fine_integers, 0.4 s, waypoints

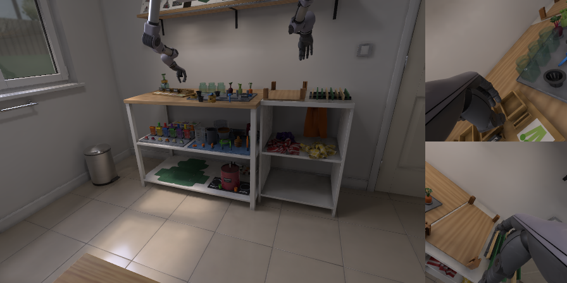R 354 -517 1130, 0 0 -100, 100 0 0, 96, tips 15 -12 123, 26 105 124, 5 106 125, -16 106 122, -40 102 103. L 456 398 982, 7 0 -100, -93 36 -7, 22, tips 15 -28 124, 22 -66 126, 5 -65 125, -11 -40 66, -27 -38 59. Base. Camera -1221 -599 1206, 85 38 -37, 39 -92 -6
35432,-51685,113029,22207,22220,-3,9600,1501,-1204,12307,2592,10541,12444,500,10632,12533,-1610,10617,12175,-3972,10201,10319,45609,39806,98180,-17505,25402,-683,2223,1511,-2830,12425,2212,-6561,12556,500,-6544,12544,-1126,-3964,6616,-2705,-3759,5909,0,0,0

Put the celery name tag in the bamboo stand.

35392,-51645,112991,22212,22225,-3,9600,1499,-1201,12307,2592,10539,12445,500,10631,12533,-1610,10615,12175,-3972,10200,10320,45597,39837,98166,-17503,25397,-670,2250,1494,-2782,12430,2175,-6571,12554,500,-6552,12542,-1147,-3964,6546,-2734,-3752,5919,-1858,-10023,1
